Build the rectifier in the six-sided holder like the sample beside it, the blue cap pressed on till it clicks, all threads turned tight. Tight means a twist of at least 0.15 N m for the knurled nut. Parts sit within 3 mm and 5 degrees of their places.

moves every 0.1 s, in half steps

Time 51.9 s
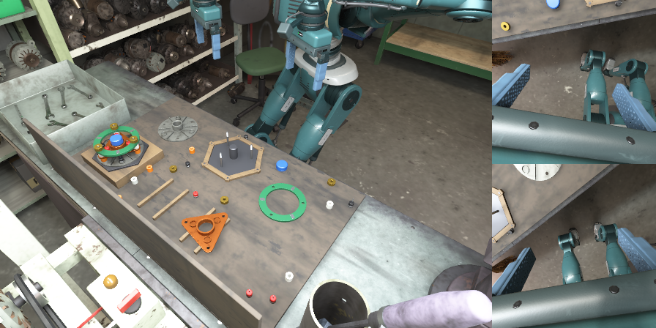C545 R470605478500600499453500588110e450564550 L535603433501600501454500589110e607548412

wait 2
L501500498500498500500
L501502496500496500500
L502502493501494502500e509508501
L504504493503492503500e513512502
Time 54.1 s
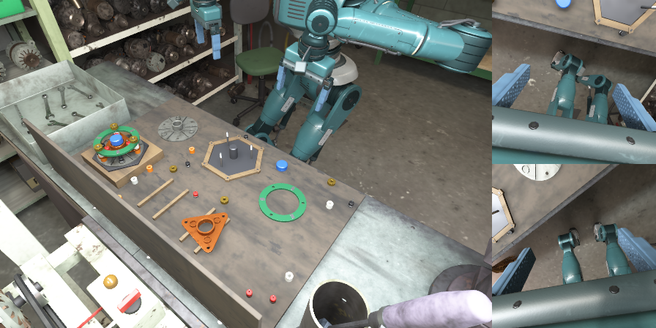C545 R470605478500600499453500588110e450564550 L532615427492599512422486561110e610573408

L482512503499494498500
L484512503497496497500
L484510501496496495500e471510486
L485508498494496495500e471508488
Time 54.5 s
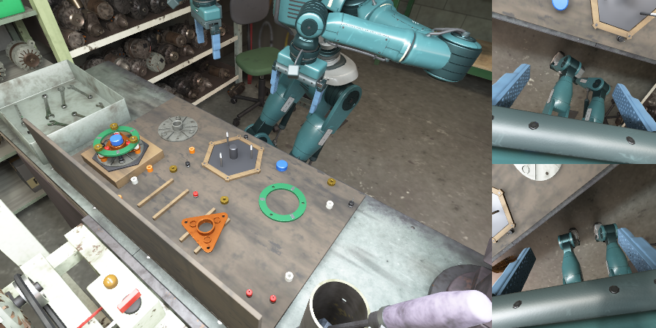C545 R470605478500600499453500588110e450563550 L529617427494599511419489558110e604576405

L487506498493496496500
L491506499493496496500
L491502497493496496500
L492502494494496495500
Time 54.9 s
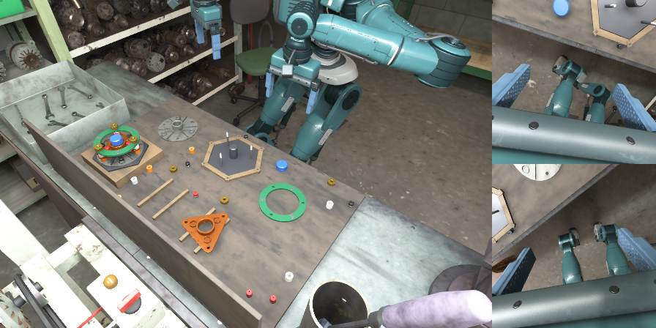C545 R470605478500600499453500588110e450563550 L526618427497600505417495556110e599578403

L492500494494496495500
L496500495495498497500
L496500495493498498500
hold
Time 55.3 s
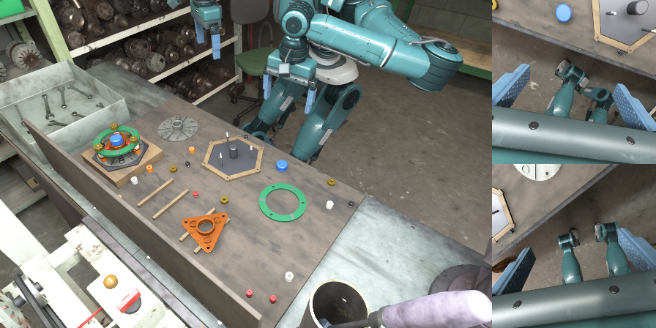C545 R470605478500600499453500588110e450563550 L525618425500600501416499554110e595579402

L498500499
hold
hold
hold
B501501503
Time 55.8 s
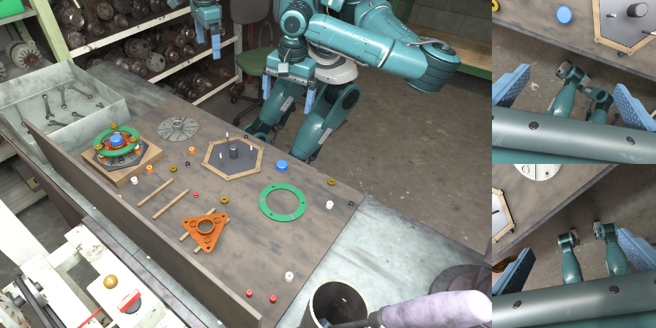C545 R470605478500600499453500588110e450563550 L525618425500600500416500554110e595579402

B506504513
B512510528
B518515543
B523520555
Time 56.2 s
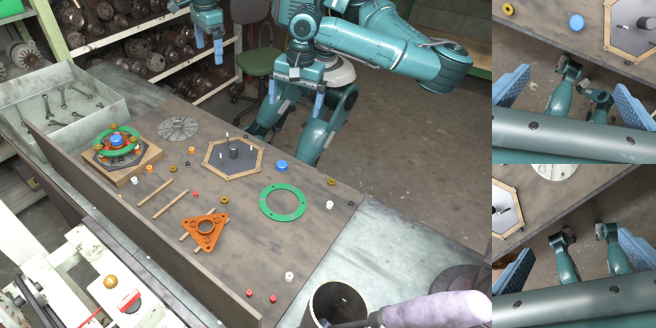C545 R472605467500600499447501585110e446563537 L531618418500600500412500548110e602579400

B527523564
B530525571
B531527574
B531527575
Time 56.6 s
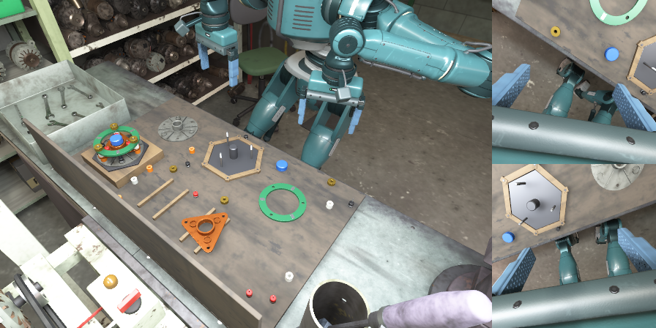C545 R482605436500600500431501572110e443563499 L549618400500600500404500529110e623579396

B529526572
B527524567
L501500502 B524521558
B520516547
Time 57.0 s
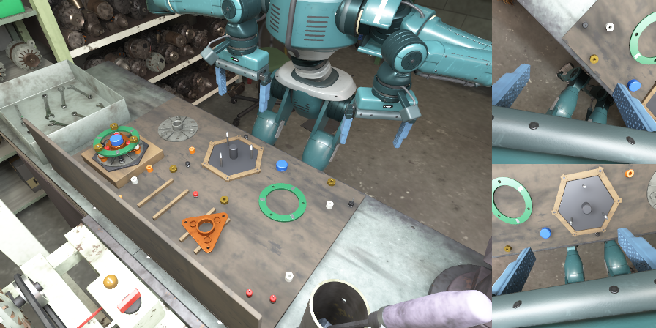C545 R498605408500600500418500557110e447563462 L571618385499600500400499509110e644579397

B514511534
B508506519
hold
hold
